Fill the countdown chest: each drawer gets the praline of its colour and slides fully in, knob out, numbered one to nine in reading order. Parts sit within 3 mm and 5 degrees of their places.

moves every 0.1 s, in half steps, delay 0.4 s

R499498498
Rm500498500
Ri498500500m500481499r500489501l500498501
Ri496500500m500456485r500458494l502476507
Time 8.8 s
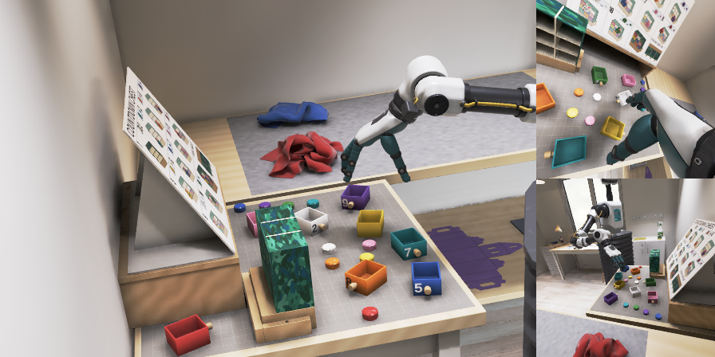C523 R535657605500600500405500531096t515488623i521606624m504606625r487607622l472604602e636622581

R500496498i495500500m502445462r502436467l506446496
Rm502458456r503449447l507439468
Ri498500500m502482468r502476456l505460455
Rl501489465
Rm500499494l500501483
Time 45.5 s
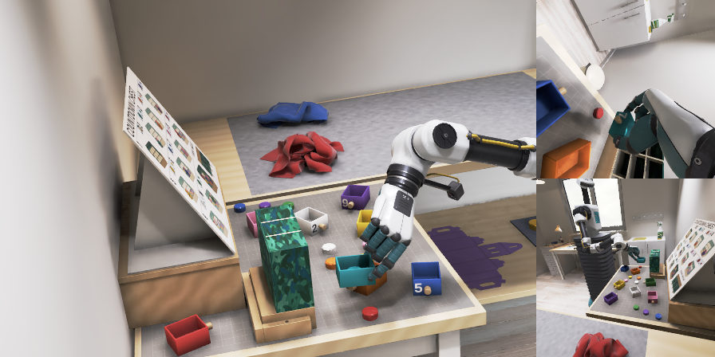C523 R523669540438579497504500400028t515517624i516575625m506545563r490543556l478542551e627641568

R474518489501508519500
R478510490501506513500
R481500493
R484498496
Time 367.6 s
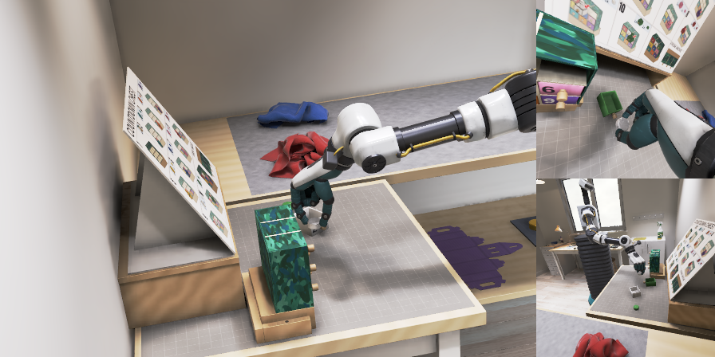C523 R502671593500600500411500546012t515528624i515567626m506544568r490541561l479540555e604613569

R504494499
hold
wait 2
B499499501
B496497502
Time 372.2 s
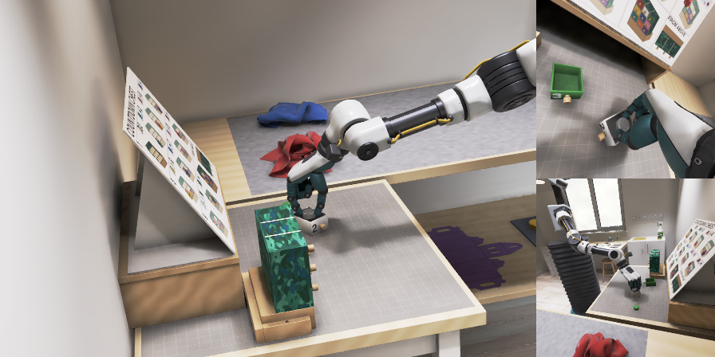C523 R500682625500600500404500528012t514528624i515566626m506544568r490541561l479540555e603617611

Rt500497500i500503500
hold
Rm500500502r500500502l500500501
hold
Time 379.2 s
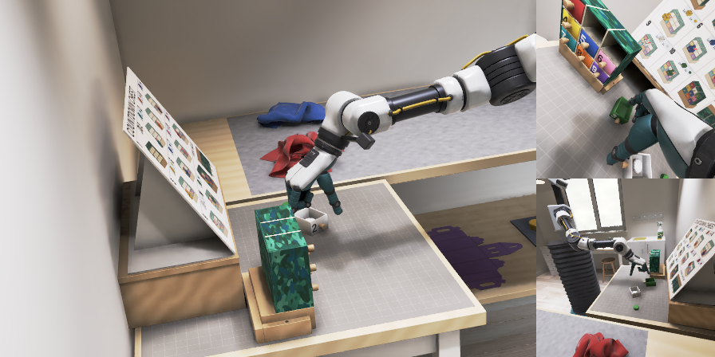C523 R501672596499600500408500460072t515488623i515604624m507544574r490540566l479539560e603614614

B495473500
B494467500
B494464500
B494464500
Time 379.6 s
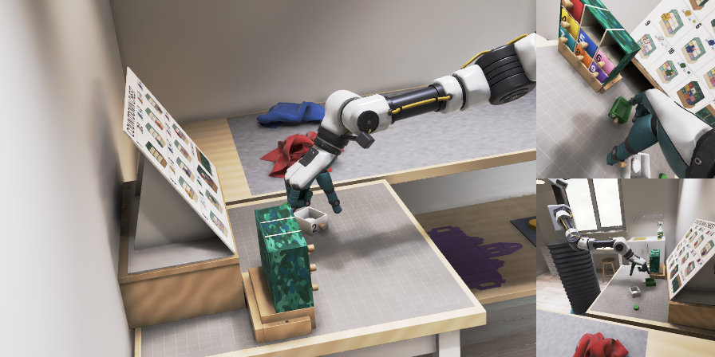C523 R499671598499600501408500460072t515488623i515604624m507544574r490540566l479539560e601614617

B494467500
B495472500
B497480500
B498490500
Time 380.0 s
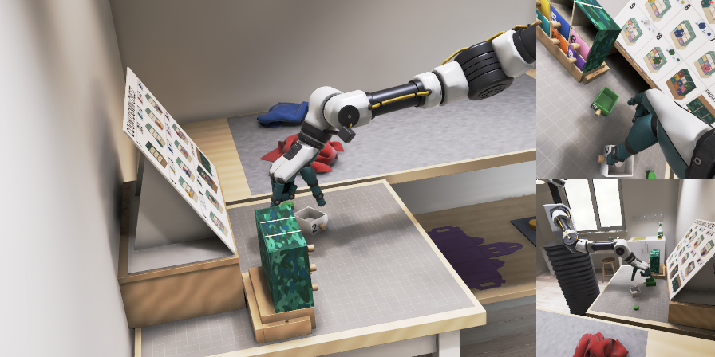C523 R491672612500600500408500460072t515488623i515604624m507544574r490540566l479539560e593614629

hold
hold
hold
hold
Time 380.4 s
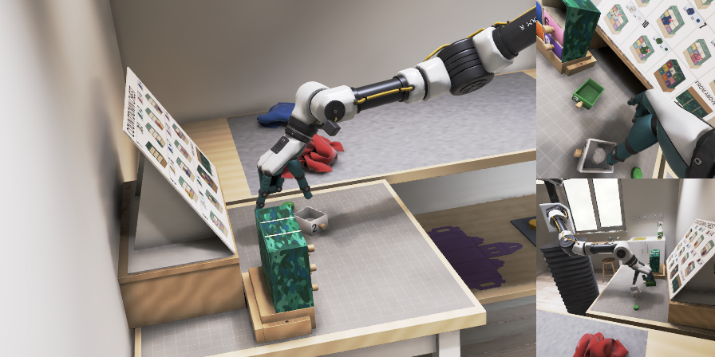C523 R486672620500600500408500460072t515488623i515604624m507544574r490540566l479539560e589614637

hold
R502498500
hold
hold
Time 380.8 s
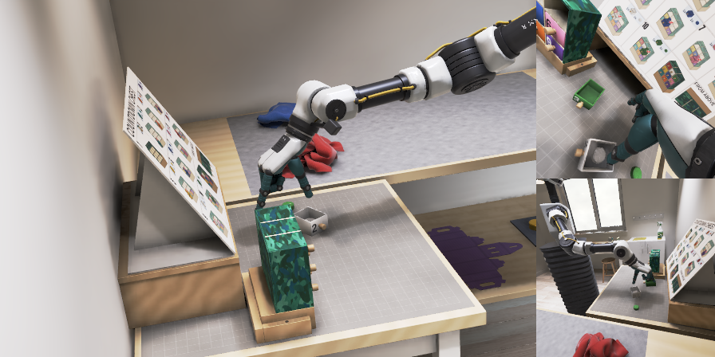C523 R487671619499600501408500460072t515488623i515604624m507544574r490540566l479539560e589614637

hold
hold
hold
R506496500502498500500t500501500
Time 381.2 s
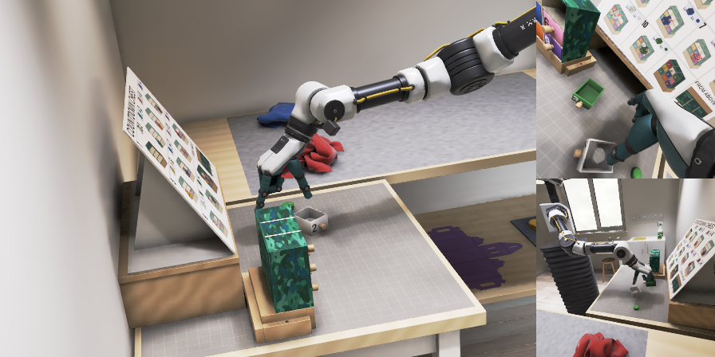C523 R487671619499600500408500460072t515488623i515604624m507544574r490540566l479539560e589614637

R511496499505498503500i500499500
R515496500511496505500t500503501
R519496497515494508500t500505501i500499500
R521498497516492508500t500504501i501500500
R524498496516490508500t500505501i500499500
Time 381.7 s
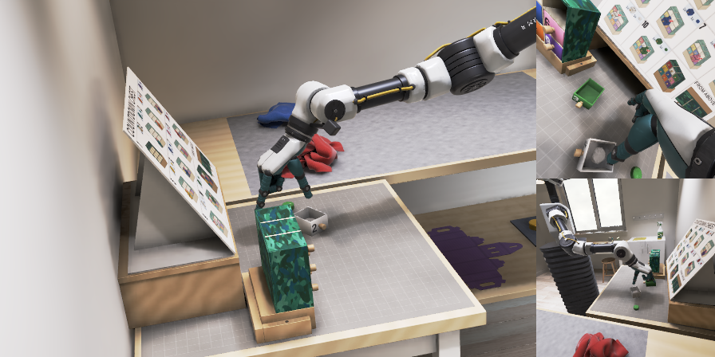C523 R487671619499600501409500460071t515488623i515604624m507544574r490540566l479539560e590614638

R523498498516490508500t500505501m500500499r500500499l500500499
R525498498516492508500t500505500m499500500r500499500l501500500
R525498498518492509500i500503499r500499500
R524498496518492511500t500503499r500500501
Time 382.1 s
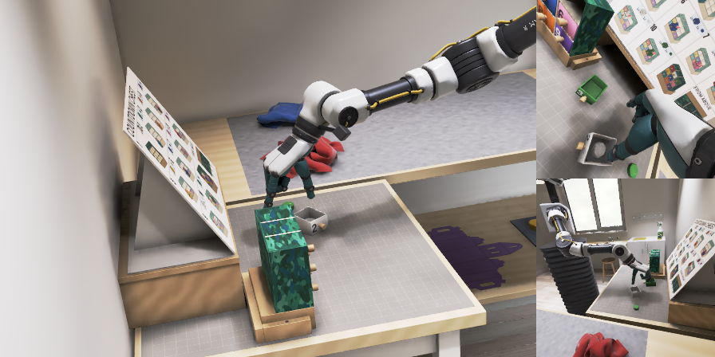C523 R490672619494599511410500456063t515493624i515598626m507544574r490540566l479539560e594615643

R524500496516490510500t500503500
R526502496516490510500t500505500i500498498r500501500
R523500498516492510500i500497498
R523500498516492510500i500505498
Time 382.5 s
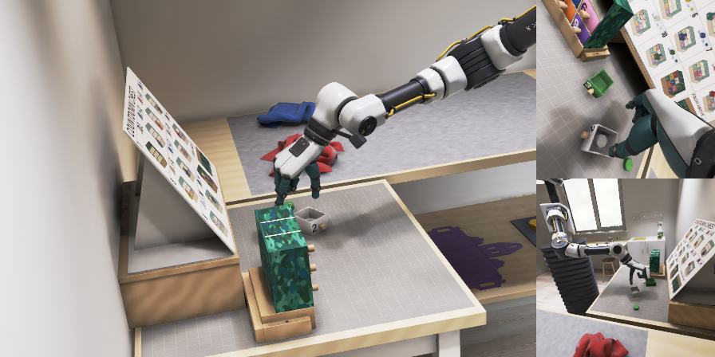C523 R495672619487596523413500450055t515498624i515594627m506544574r490540566l479539560e598616647

R523500498516492510500t500508500i500502500m501500497r500500498l500500498
R525500498516492510500t500505500i500496500m501500500r499500500l499500500
R523500498516492510500t500501500i500495500r500500501
R521500499514492510500t500503500i500497500m500499500r500500499l500500499
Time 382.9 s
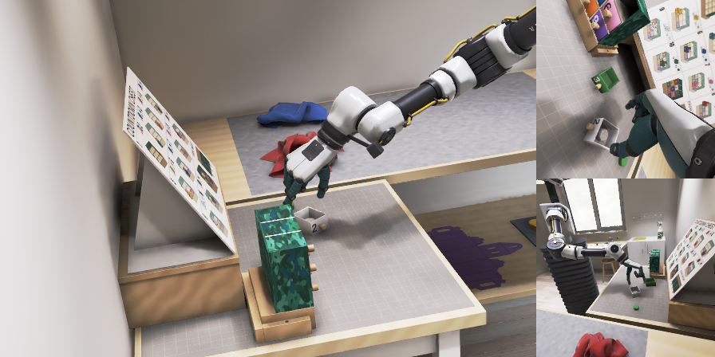C523 R499672619477591534417500444050t515503624i515592626m506544574r490540566l479539560e602616651

R515498498510494509500t500502500i500498500m500500501r501500500l501500500
R511498499507496506500i500496500
R507498498503498503500r500500501
Ri500497500
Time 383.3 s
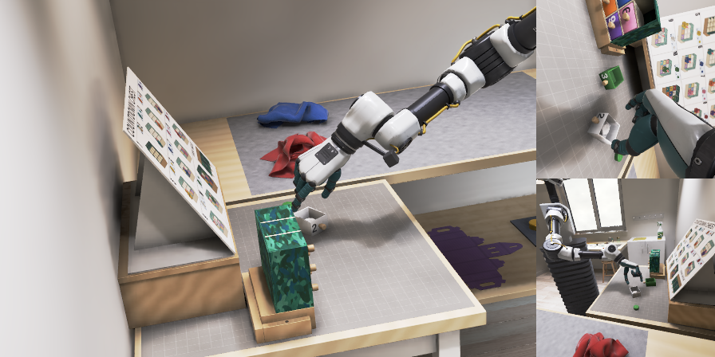C523 R503673619469586541420500440045t515507624i515590626m507544574r490540566l478539559e606617654

Rt500502500i500499500
Rt500504500i500497500m500500497r500500498l500500499
Rt500501500i500499500m500500499r499500500l500500501
Rt500503500i500496500m500500498r500500498l500500499
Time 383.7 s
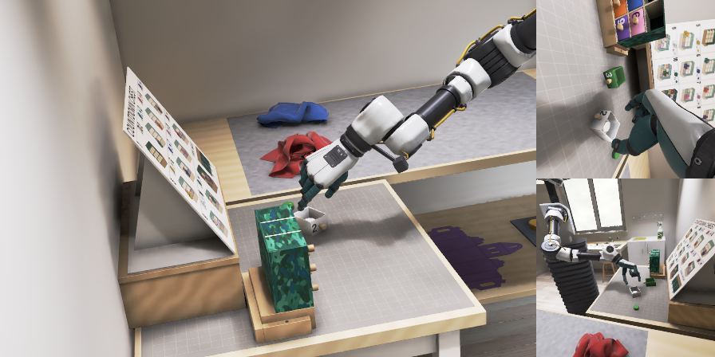C523 R505673619465583544422500438041t515510624i515586626m507544575r491540566l479539559e607618654

Rt500498500i500499500m500500502r500500501l500500501
R500498500
Rt500497500i500501500
R500498498
hold
R500496498
hold
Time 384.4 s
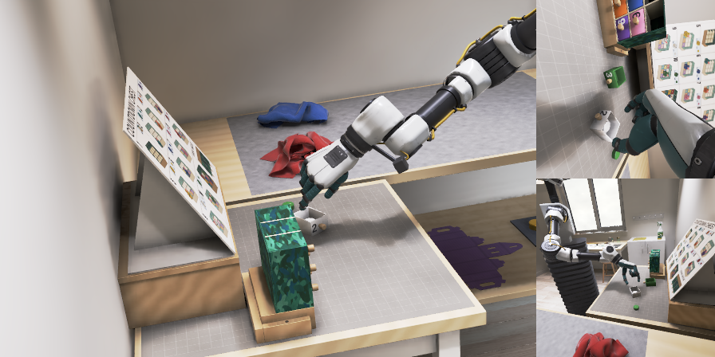C523 R504673619465583544422500438038t515511624i515583626m507544575r490540566l479539560e607618654

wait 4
R502514499
R502532499502500500500
R502550499
R502552499
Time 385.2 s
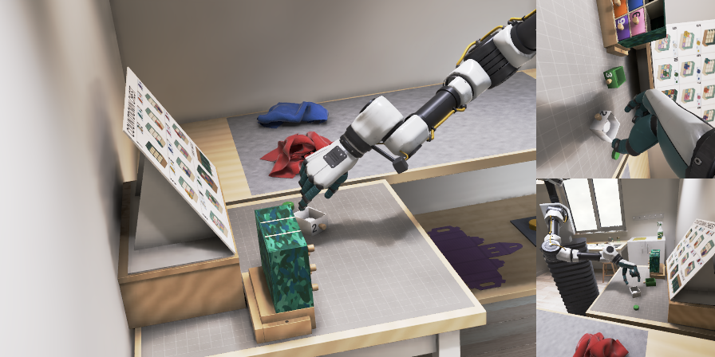C523 R504673619465583544422500438039t515510624i515583626m507544575r490540566l479539560e607618654

R502542499
R502524499
R500508498
hold
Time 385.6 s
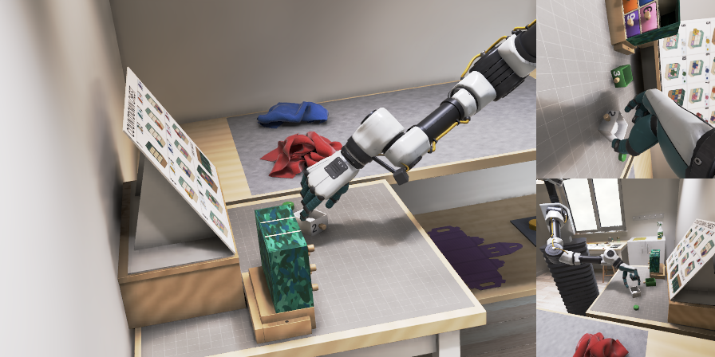C523 R504682619465582544422500438039t515510624i515583626m507544575r490540566l479539560e610626648

hold
Rt500505500i500495500
Ri500491500
Rt500505500i500496500
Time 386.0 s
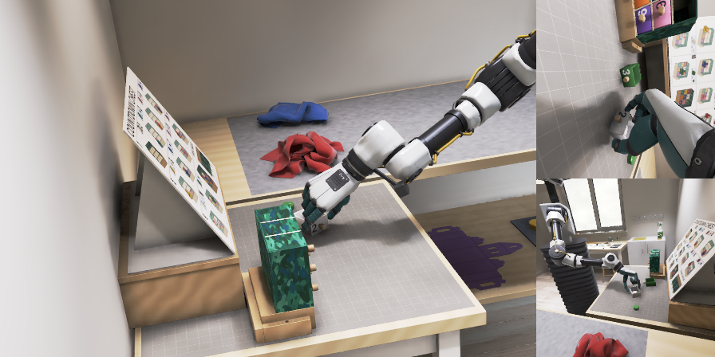C523 R504686619465582545422500438039t515510624i515583626m507544575r490540566l479539560e611628645

Rt500504500i500495500
Rt500502500i500496499
Rt501508499i501489498m500500498r500500498l500500498
Rt501515498i501484497m500500497r500500497
Rt501518497i501484497m500500497l501500497
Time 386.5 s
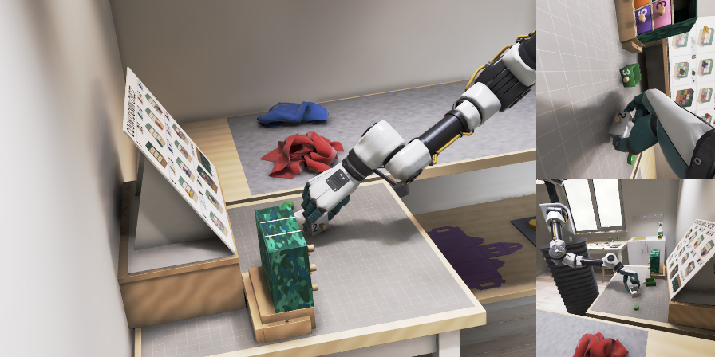C523 R504686619465582544422500438032t515514624i515578626m507544575r490540566l479539560e611628645

Rt501519497i502483497m500500497r500500497
Ri502483497m500500497r500500497l501501497
Rm500500497
Ri502482496m500500497r500500497l500500498
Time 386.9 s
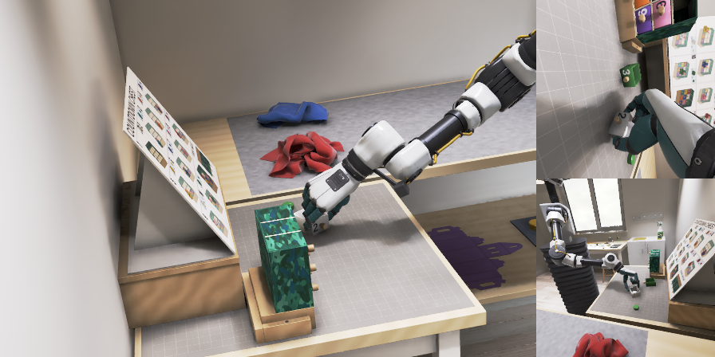C523 R504686619465582545422500438029t515515624i515575625m507544572r490540564l478539558e611628646

Rm500500497l500500498
Rm500500497r500501497l500500498
R502494499
R502486499m500500497l500501498
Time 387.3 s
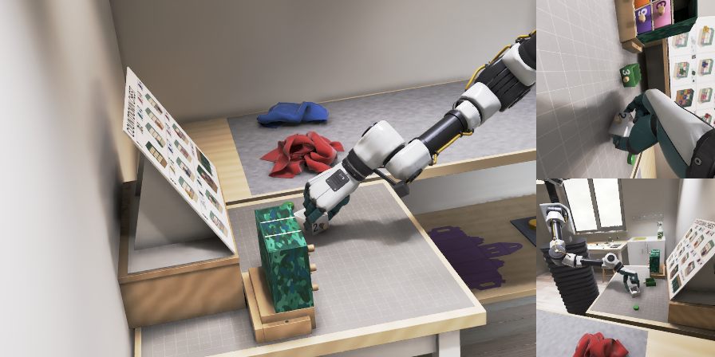C523 R504686619465582545422500438029t515516624i515574625m507544567r490540560l479540554e611628646

R502470499r499501498
R503450495500498500500
R506438483500494500500m500501499r500501499l500501499
R510436468500488500500
R516444446500478500500r500502499
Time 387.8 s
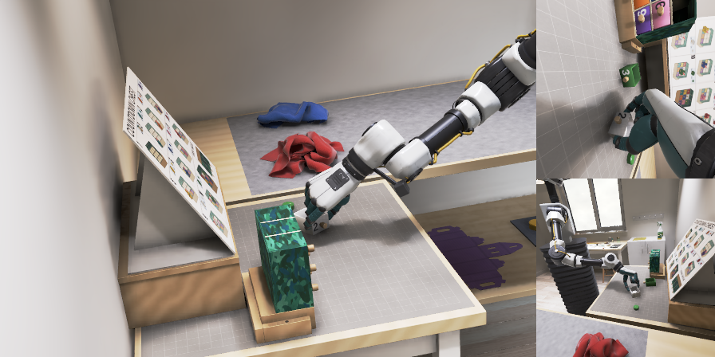C523 R505684619465582544422500438029t515516624i515574625m507544564r490541558l479541552e611627647

R520456429501470502500
R523468417501466502500
R526472414502464500500
R523472415501464502500
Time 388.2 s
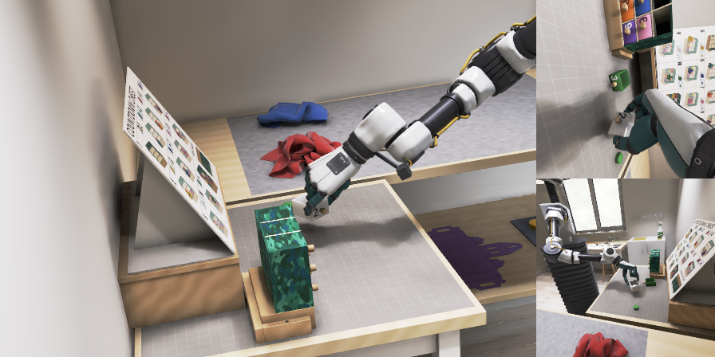C523 R506672613461582541428500431029t515516624i515574625m507545563r490542556l478542551e608619654

R523472417501466502500
R522474421501468502500
R521474423501468502500
R521476425500468502500
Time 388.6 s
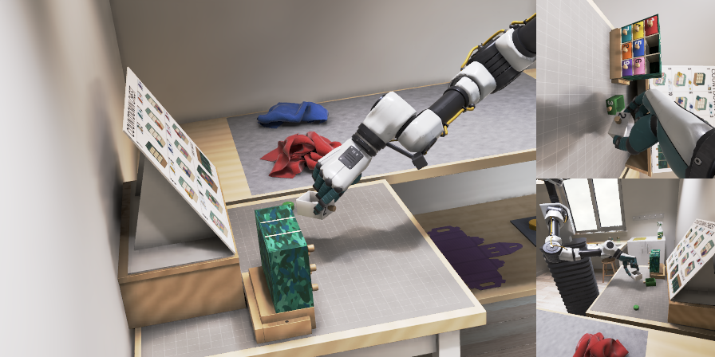C523 R510666598451581533444500417029t515516624i515574625m507545563r490543556l478542551e608622651

R521474425500468502500
R522476427500470500500
R523474425500468502500
R521476427500468502500
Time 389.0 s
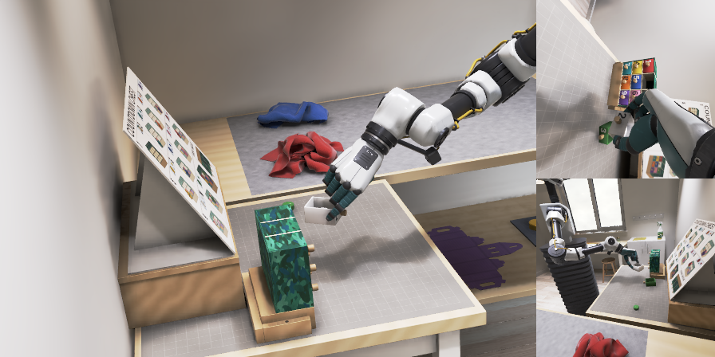C523 R514662581443580521465500406029t515516624i515574625m507545563r490543556l478542551e608627644

R520476429500470502500
R518478438500474502500
R513484456500482500500
R506490475500490500500
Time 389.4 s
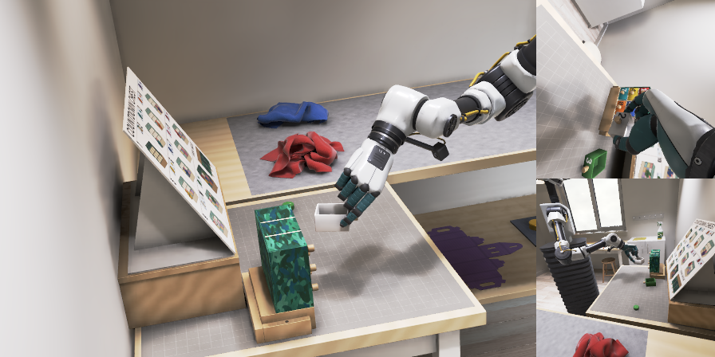C523 R518657566439579508487500401029t515516624i515574625m507545563r490543556l478542551e607633635

R503494488500496500500
hold
hold
hold
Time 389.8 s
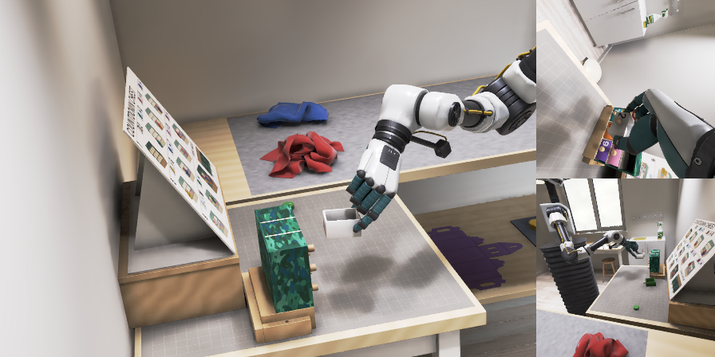C523 R521654554438578498503500400029t515516624i515574625m507545563r490543556l478542551e606635628

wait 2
R493500496500504508500
R482506491502510517500
R474510487501512521500
R472508487500512523500
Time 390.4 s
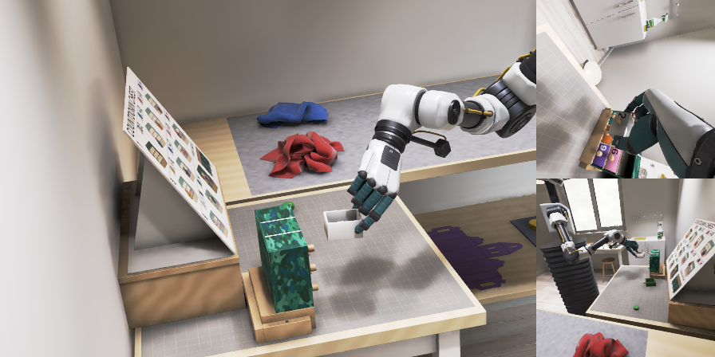C523 R521654554438578498504500400029t515516624i515574625m507545563r490543556l478542551e606636627

R474506489501510519500
R479506493501506511500
R483502496500502506500
R486498497
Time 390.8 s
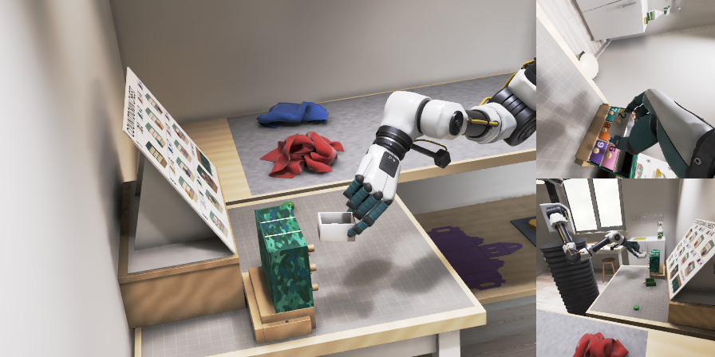C523 R515655552428570503496500400029t515516624i515574625m507545563r490543556l478542551e610640619

R491500496
R496502493
R500504492
R502504492
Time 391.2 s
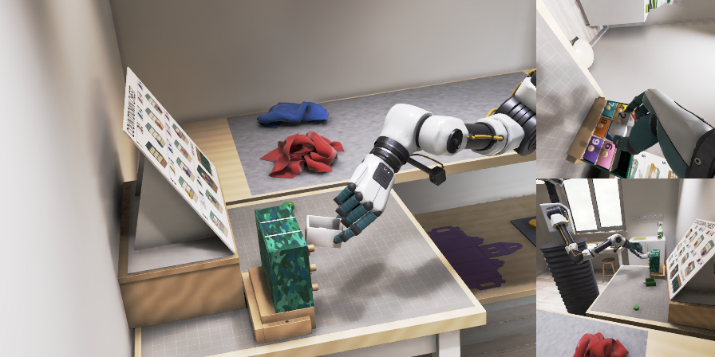C523 R511656551425566505494501400029t515516624i515574625m507545563r490543556l478542551e610642615

R501502496
R499498498
R496494501501498496500
R493492504500494492500
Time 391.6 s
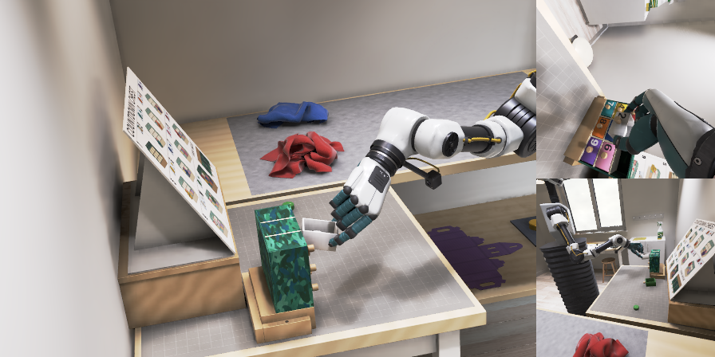C523 R510658550425566505494501400029t515516624i515574625m507545563r490543556l478542551e610642613

R488486505500490484500
R486482507501486480500
R482478508501482478500
R481482510501480478500
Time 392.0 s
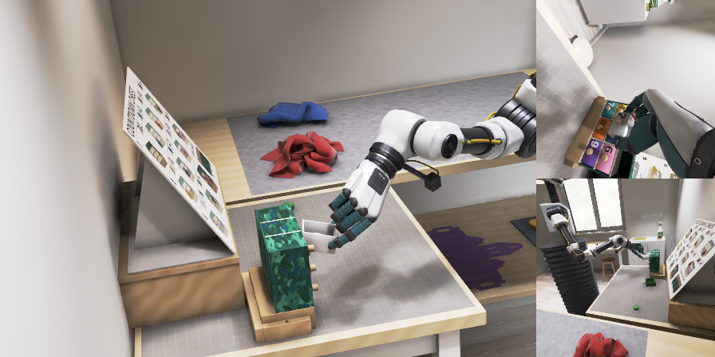C523 R509658550427568504495501400029t515516624i515574625m507545563r490543556l478542551e608641614

R486484507
R497492503500494494500
R504496499
R504494499500500500500
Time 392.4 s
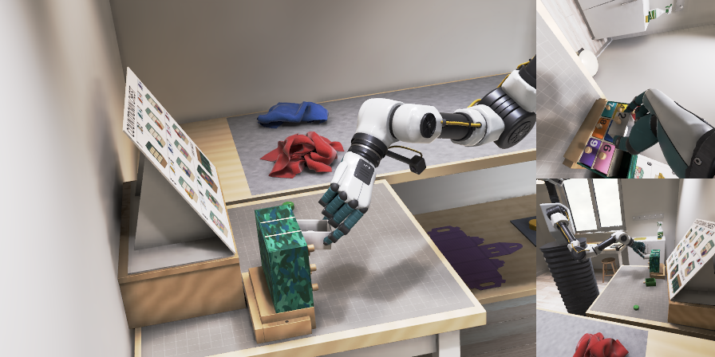C523 R506655551436577498505502400029t515516624i515574625m507545563r490543556l478542551e598633616

hold
hold
R496496499500498500500
R490496499
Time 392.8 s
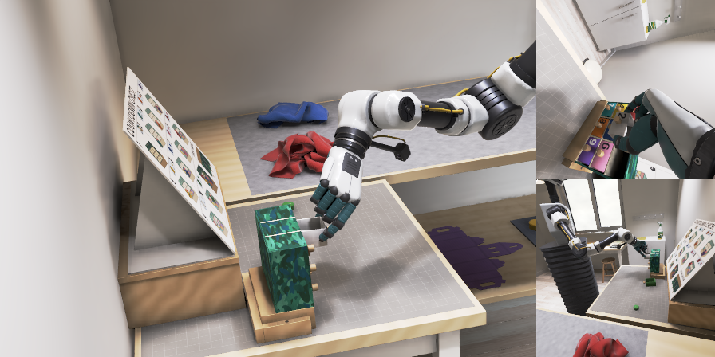C523 R504655552440580495510501401029t515516624i515574625m507545563r490543556l478542551e596632616

R484494498500498500500
R482496498
R481496495
R483496496t500514498i501487498
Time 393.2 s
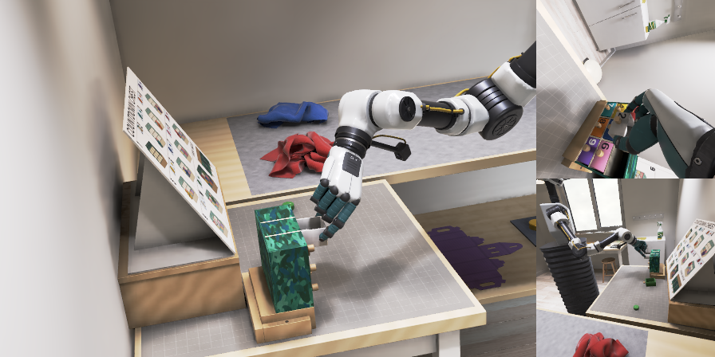C523 R504654552440580495511501401029t515516624i515574625m507545563r490543556l478542551e595631616

R490496498500500500500t500505500i500496500
Rt500499500i500501500
Rt500497500i500503500
Rt500495500i500504500
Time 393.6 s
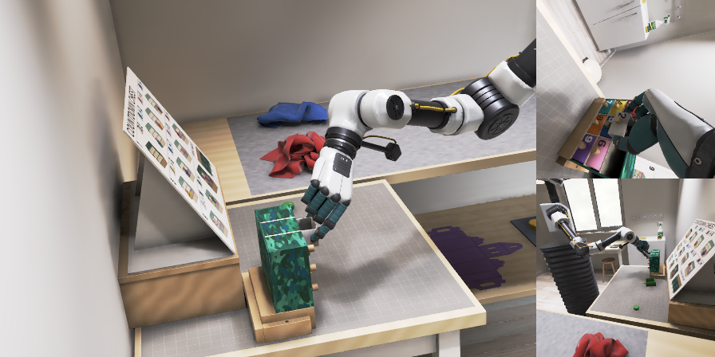C523 R500654551440580494511501401029t515516624i515574625m507545563r490543556l478542551e592629612

Rt500494500i500507500m500499505r500498504l500498504
Rt500497500m500500506l500499503
Ri500503500m500500506r500498507l501498506
R506496500t500501500m500500506r500500504l501500503
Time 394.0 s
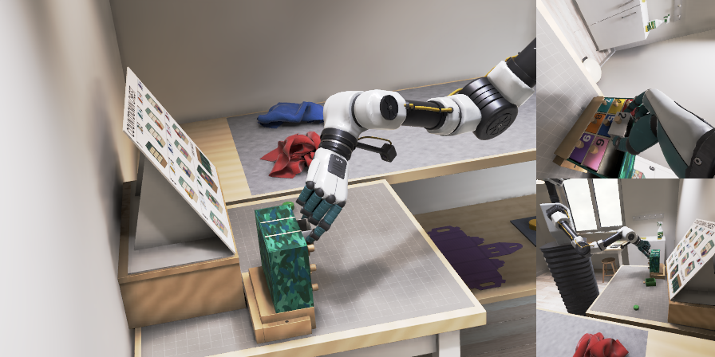C523 R498654551440580494511501401034t515513624i515578626m507545563r490543556l478542551e592629612

R518494501r500500502l500500503
R534496504m500499504r500500502l500500502
R544496507
R542496506r500499503l501499502
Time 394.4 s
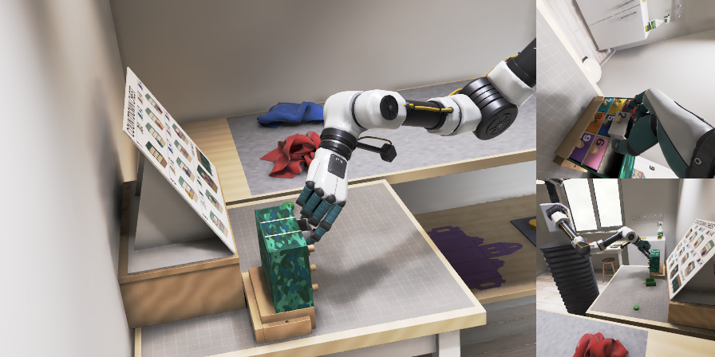C523 R499654551440580494511501401039t515509624i515583626m507544570r490541562l479540556e592629612

R527496507t500505500i500495500
R510498509500498498500t500504500i500496500
R501498513t500504500r500500501
R498500516499498496500t500505500i500496500r499500500
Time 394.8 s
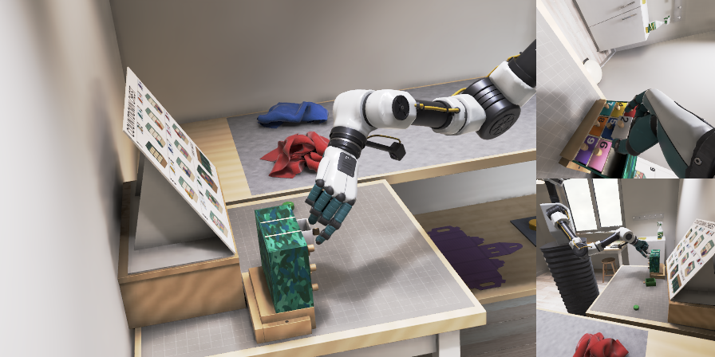C523 R505654552440580494511501401038t515510624i515583626m507543574r490541564l478540558e596631618

R500500516t500503500r500500501
R502498517499498498500t500501500
R502498517500498498500t501507499i501491499m500500499r500500499l500500499
R500496516501498496500t500504500i500496500m499500500r500501500l500500501
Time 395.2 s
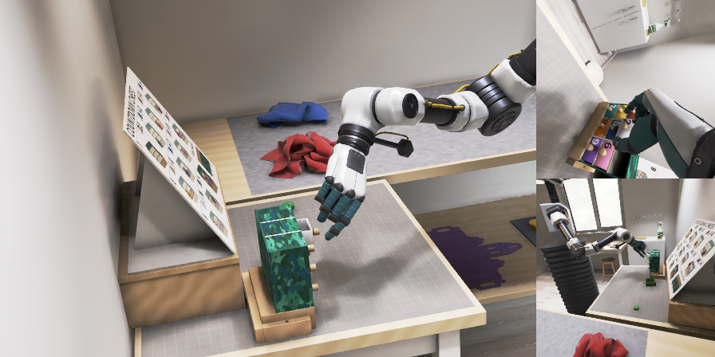C523 R507655554441580494512501401032t515514624i515579626m507543574r490540566l479539559e596630622

R497498512t500501500i500499500r500501500
R494496507t500505499i500495499m500500499r500500499l501500500
R492498500t500501500i500501500m500500501r500499500l501500500
R490496498
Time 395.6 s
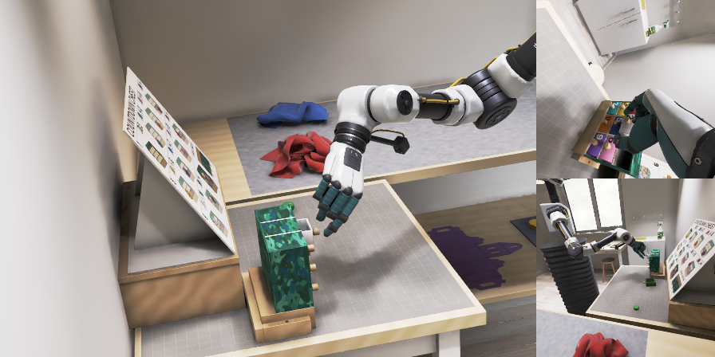C523 R506655558443582493513501401023t515519624i515572625m507543574r490540566l479539559e595628625

R490496498m500500501r500500501
R490496499
R490496499
R490498499
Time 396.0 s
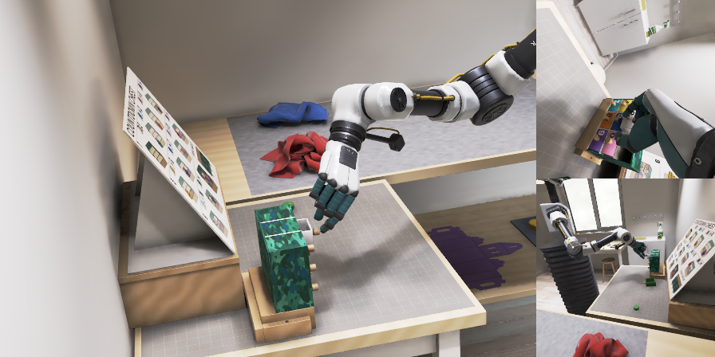C523 R505655559444582493514500401019t515522624i516570625m506543574r490540566l479539559e594627625

R490496498
R491496496
R493496496
R495496495
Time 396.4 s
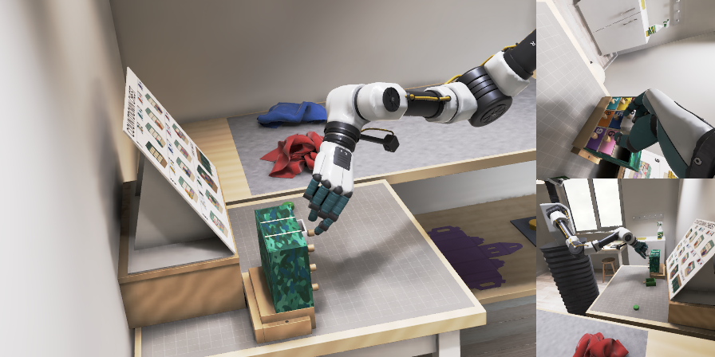C523 R502655559444582493514500401022t515521624i516572625m506543574r490540566l479539560e592627623

hold
Ri499500500
Ri499501500
hold
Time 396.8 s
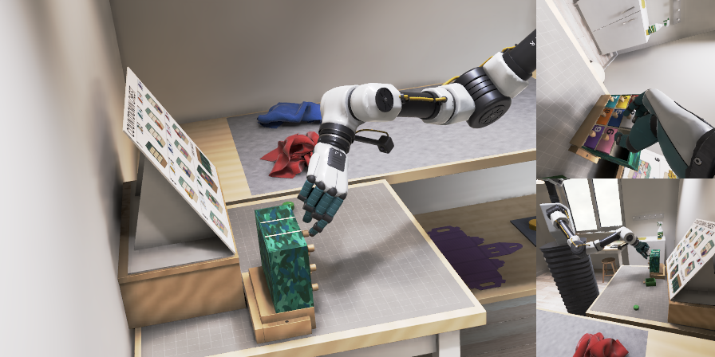C523 R500655559444583493514501401022t515521624i516572625m506543574r490540566l479539560e591626620

Ri499501500
R506494501
R514492501498500500500
R521492507498502500500i499501500
R529490518499506498500
R525494533501514494500
